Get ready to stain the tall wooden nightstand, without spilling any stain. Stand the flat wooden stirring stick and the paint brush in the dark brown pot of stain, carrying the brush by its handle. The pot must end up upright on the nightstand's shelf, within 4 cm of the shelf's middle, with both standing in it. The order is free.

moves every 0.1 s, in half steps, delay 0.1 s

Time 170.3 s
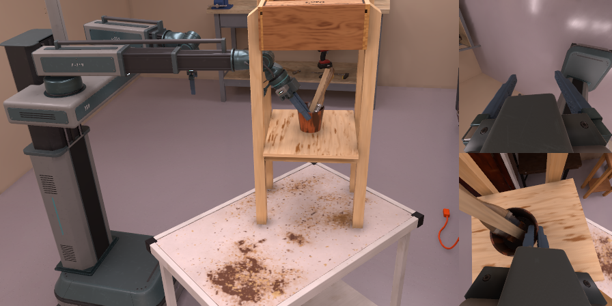C529 R553677626558580485460512409006e492627640 L448680730494586551492551414080e430627710

hold
hold
hold
R496492500498500496500
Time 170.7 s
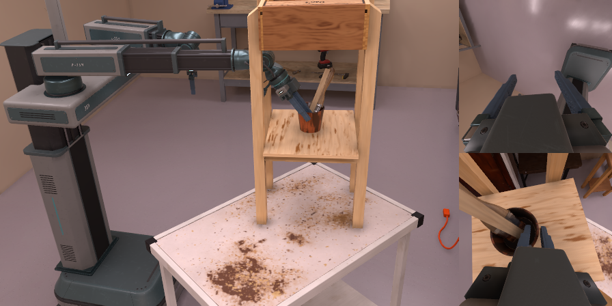C529 R553677626558580485460512409020e492627640 L448680730494586551492551414080e430627710

R496478498495502488500
R492462499490504477500
R478450504488504471500
R459448509488504471500
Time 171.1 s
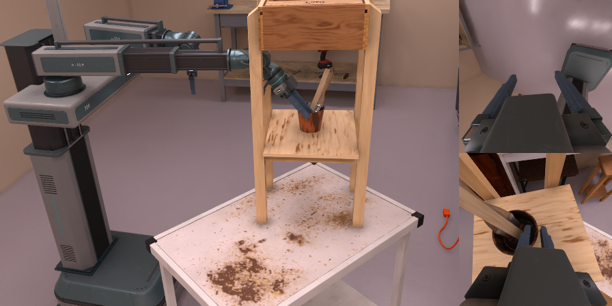C529 R552672626566572480460512409020e483627644 L448680730494586551492551414080e430627710

R432464519491502481500
R408484525
R396494522
R392496516
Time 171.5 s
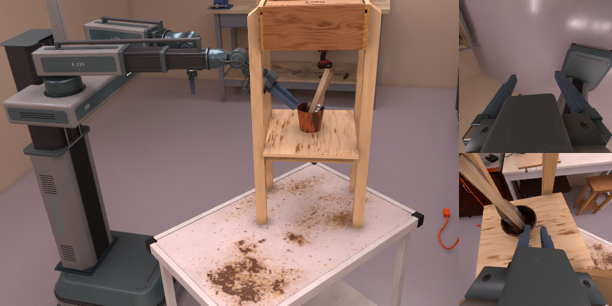C529 R536667630574563476460512409020e462627649 L448680730494586551492551414080e430627710

R393496510
R393498508500500500540
R393498508500500500540
R395498506500500500540
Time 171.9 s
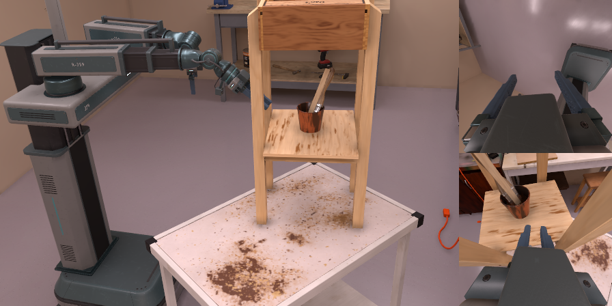C529 R514666632574563476460512409020e440627652 L448680730494586551492551414080e430627710

R413498505500500500540
R438498503500500500540
R468498502500500500540
R490498501500500500535
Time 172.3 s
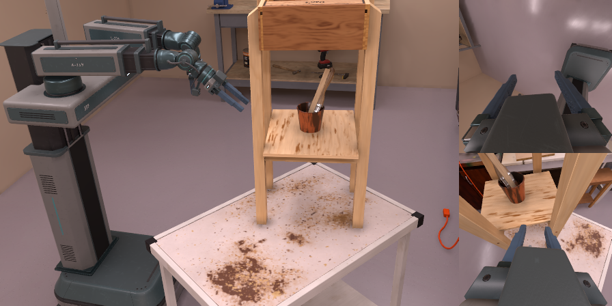C529 R497666633574563476461512409053e426627652 L448680730494586551492551414080e430627710

hold
hold
hold
hold
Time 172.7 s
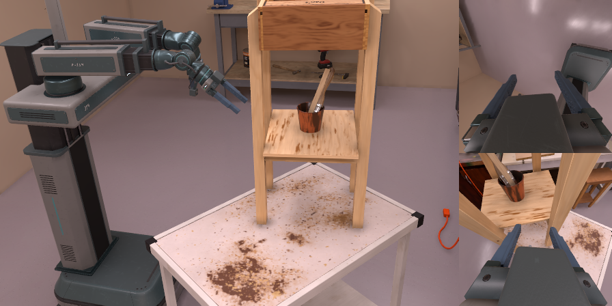C529 R497666633574563476461512409065e426627653 L448680730494586551492551414080e430627710

hold
hold
hold
hold
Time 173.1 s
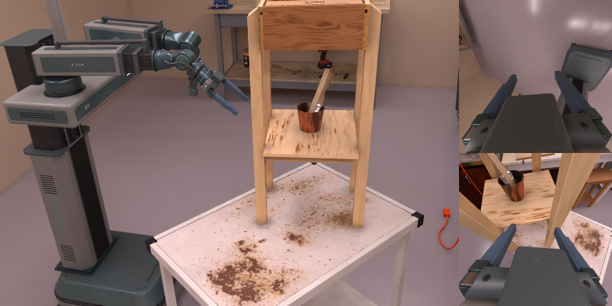C529 R497666633574563476461512409080e426627653 L448680730494586551492551414080e430627710

R498498500
hold
hold
R496498502
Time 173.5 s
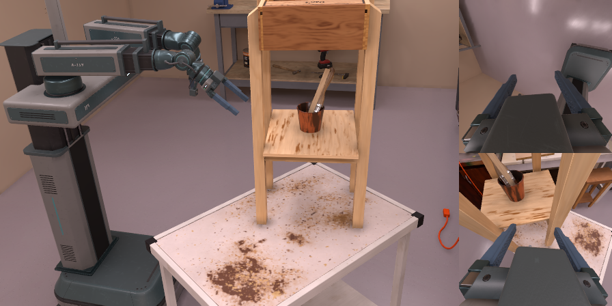C529 R497666633574563476461512409080e426627652 L448680730494586551492551414080e430627710

hold
hold
hold
hold
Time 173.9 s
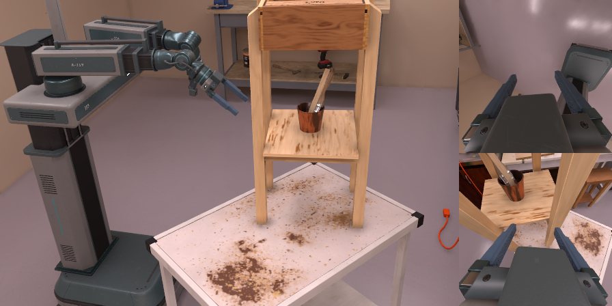C529 R497666633574563476461512409080e426627653 L448680730494586551492551414080e430627710

hold
hold
hold
hold
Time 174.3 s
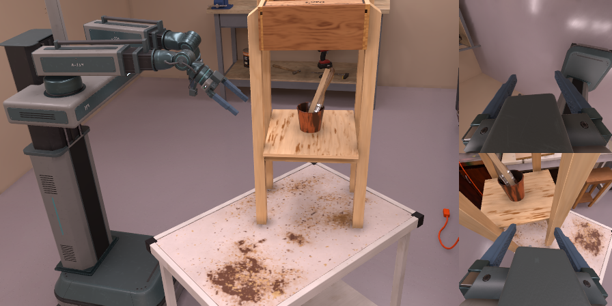C529 R497666633574563476461512409080e426627653 L448680730494586551492551414080e430627710

hold
hold
hold
hold
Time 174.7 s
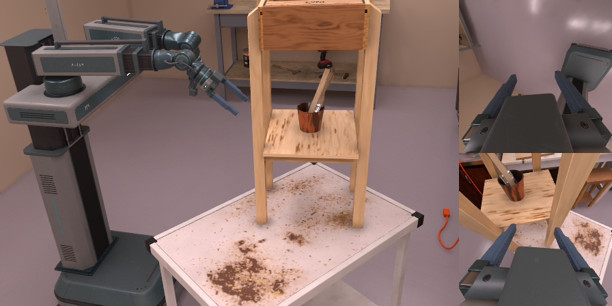C529 R497666633574563476461512409080e426627653 L448680730494586551492551414080e430627710

done
